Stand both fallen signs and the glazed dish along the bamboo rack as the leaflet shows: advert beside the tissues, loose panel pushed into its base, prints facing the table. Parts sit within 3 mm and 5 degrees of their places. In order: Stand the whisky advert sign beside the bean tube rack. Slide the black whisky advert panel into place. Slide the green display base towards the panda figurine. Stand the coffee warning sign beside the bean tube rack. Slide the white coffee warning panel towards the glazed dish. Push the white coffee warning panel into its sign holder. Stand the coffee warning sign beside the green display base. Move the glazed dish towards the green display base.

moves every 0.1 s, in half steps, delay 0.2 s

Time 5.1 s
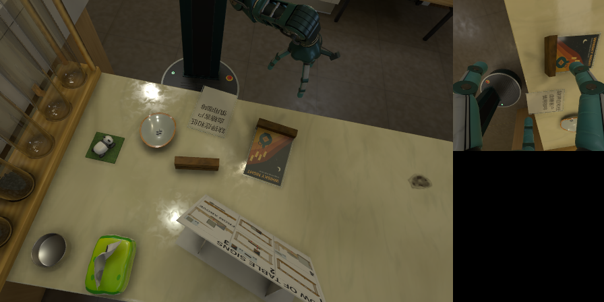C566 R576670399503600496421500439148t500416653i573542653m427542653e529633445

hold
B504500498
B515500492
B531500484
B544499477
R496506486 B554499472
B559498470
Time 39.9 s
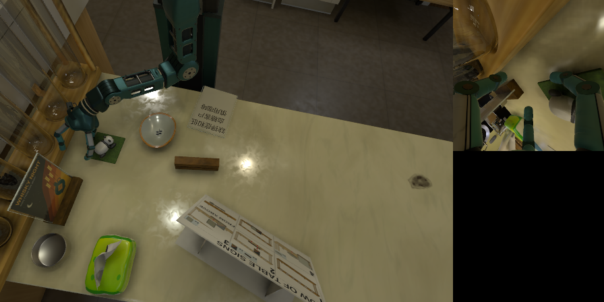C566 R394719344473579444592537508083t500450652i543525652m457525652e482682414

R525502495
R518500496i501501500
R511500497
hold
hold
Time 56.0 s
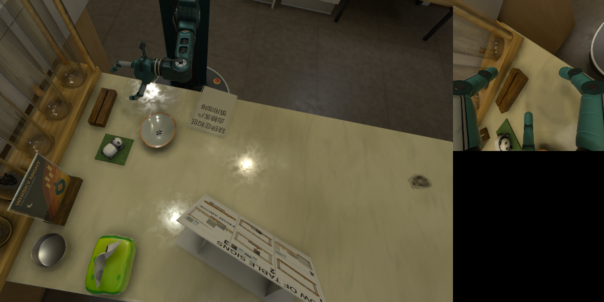C566 R429711414431572509572569491116t500434652i558533653m443533652e482681473

R612500469496470464500
R621498465496468461500
R623500466497466460500
R622500463497466460500
R622500463497466460500
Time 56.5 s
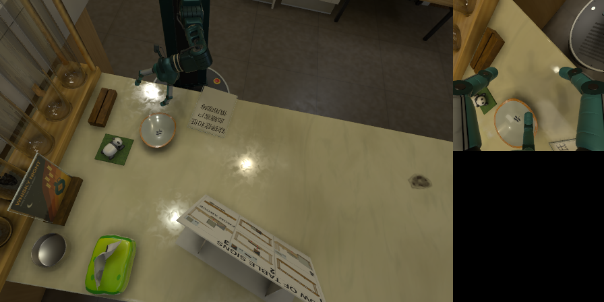C566 R462711404460591490590541514116t500434652i558533653m443533652e485681475

R622500463497466460500
R622500463498466458500
R623500461498466458500
R623500461497466460500
R623502461495468459500
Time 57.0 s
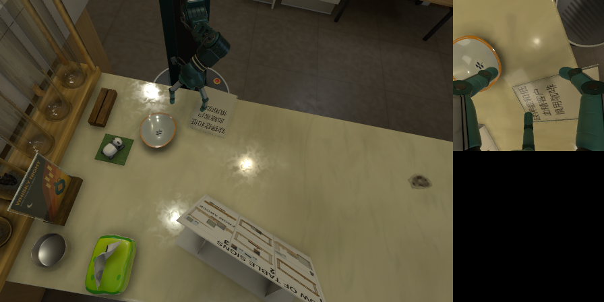C566 R492712396495598482591512540116t500434652i558533653m443533652e489680471

R623502461495468459500
R621500460497466460500
R618500461497466460500
R602502466496472464500
R580502473497480471500
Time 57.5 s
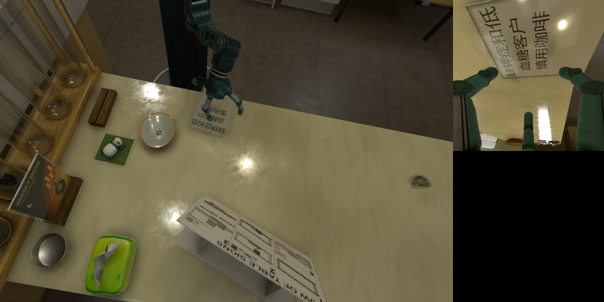C566 R526712386535592484574483565116t500434652i558533653m443533652e493678463

R545500483498488483500
hold
hold
hold
hold
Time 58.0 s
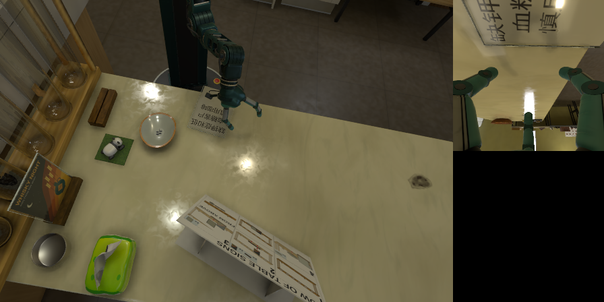C566 R537712383548587487564475573116t500434652i558533653m443533652e495677460

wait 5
R498500499
hold
hold
hold
R498528495500502500500
R497552489500506500500
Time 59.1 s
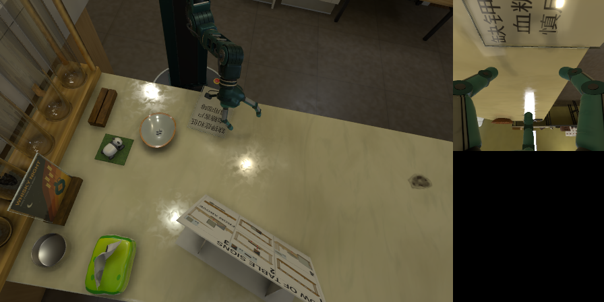C566 R537712382548587487564475572116t500434652i558533653m443533652e494677460

R496556491
R494540494500504500500
R480522499500506500500
R461508502498512499500
R437502503499524502500
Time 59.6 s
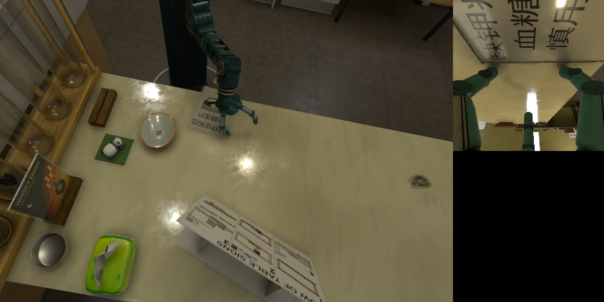C566 R534723381548587485568474569116t500434652i558533653m443533652e493677461

R419502502499534502500
R413502506500538500500
R413502510500540500500
R414502517499540502500i501500499
R414502522499538502500
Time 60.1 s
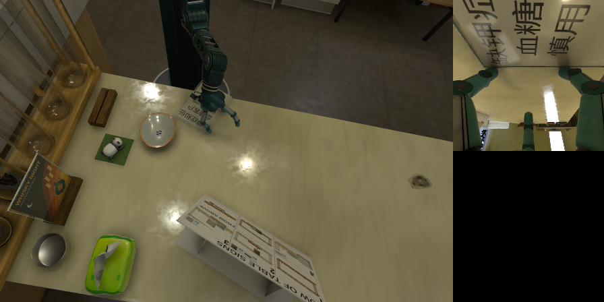C566 R513723382541586471586474544116t500434652i557533653m443533652e488680468

R420502527499538502500
R428502529502534501500
R442500528502528501500
R457500520500522500500
R478502511
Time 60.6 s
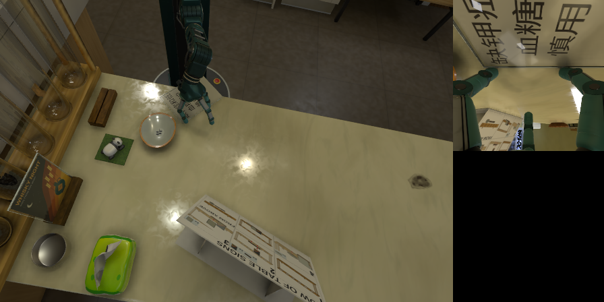C566 R494723388530587460595475517116t500434652i557533652m443533652e484681477

hold
R499502502
Rt500499501i500500501
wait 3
R500476500
R497448501501500498500t500501499i498499500m503498500
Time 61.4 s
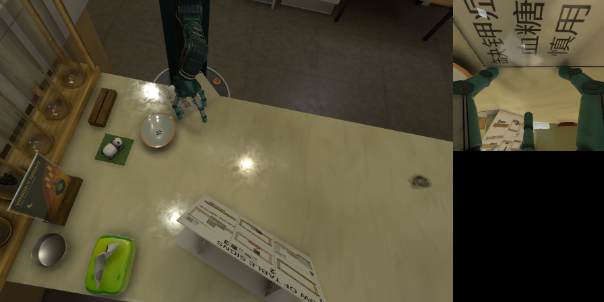C566 R492723389529587459596475514115t500434653i557533653m443533652e484681479

R486416501496504486500t500508499i493496500m508495500
R472400506494506474500t500511500i490494500m511494501
R461390513488502467500t500510500i490494500m511494500
R453394525485498465500t500506500i490494500m511494500
R441414543486494467500t500504500i490494500m510494500
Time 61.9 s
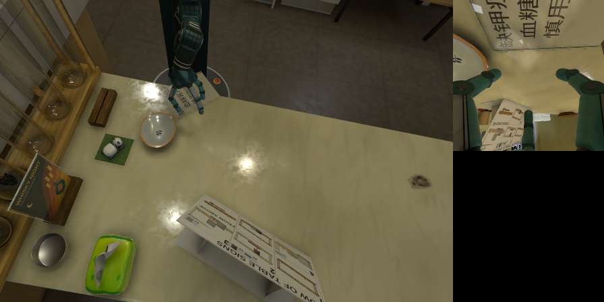C566 R489704390538581455592463512097t500443653i550529653m451528653e482681476

R428438559490492472500t500505500i490494500m510494500
R417472571495494475500t500507500i490494500m510494500
R412502576500496475500t500511500i489494500m511494500
R414528581501498473500t500512500i489494500m511494500
R421540585499502472500t500512500i489494500m511494500
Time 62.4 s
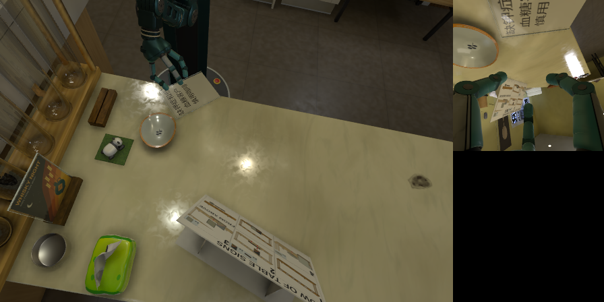C566 R468687406562562451577439520063t500454653i533519653m468518653e477681480

R437554589496506469500t500512500i489494500m511494500
R454564591496508464500t500513500i495497500m505497500
R478580588502510458500t500513500i495497500m504497500
R499590579507510454500t500504498i492496497m507496497
R525598568514506453500t500511495i482489491m518490491
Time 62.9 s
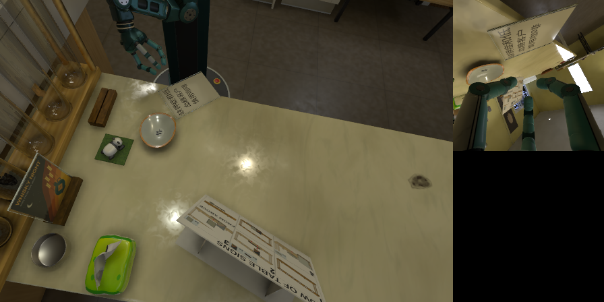C566 R454701429575539447555419519031t500475653i520512653m480511653e479682486

R547598557518504453500t500502499i498499499m501499499
R568590550518502453500t500508499i495497498m505497498
R579576547517500455500t500496503i509505505m491505505
R575558538514498460500t500498501i502501502m497502502
R562540528512498470500t500497502i506504503m493504503
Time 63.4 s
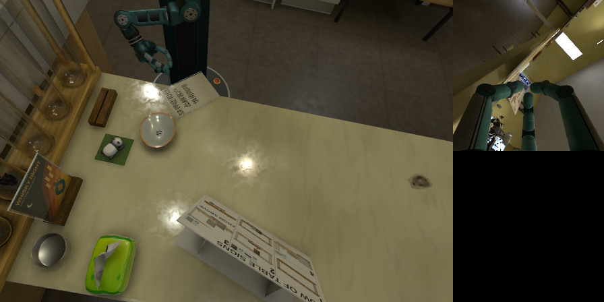C566 R467724444584509446515401505012t500483651i511507650m489506650e483682487

R537520515507498483500
hold
hold
R498500499
hold
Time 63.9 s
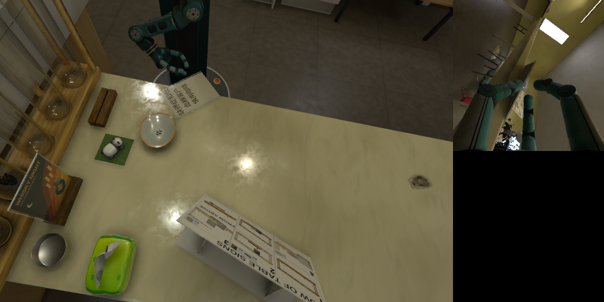C566 R476729448585499447499400500023t500480653i517510653m483510652e485682488

hold
hold
R514500478
R529502459
R536502449
R534500450
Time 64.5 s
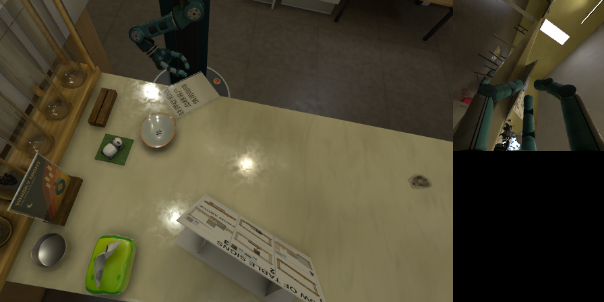C566 R480730442585500448500400500024t500480653i517510653m482510652e486682488

R527500458
R519500469
R511500483
hold
hold
